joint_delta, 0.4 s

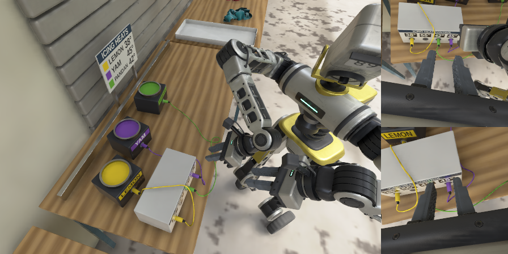R joints 119 0 -111 90 -93 101 131, 475 -41 1041, 46 -52 -72, -75 -66 0, 27. L joints 113 59 -87 107 -62 60 -11, 463 130 1158, 35 -66 -66, -88 -48 0, 27. Torso joints 382. Base. Camera 725 274 1662, -30 -56 -77, -88 48 0

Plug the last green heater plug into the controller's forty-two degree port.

done
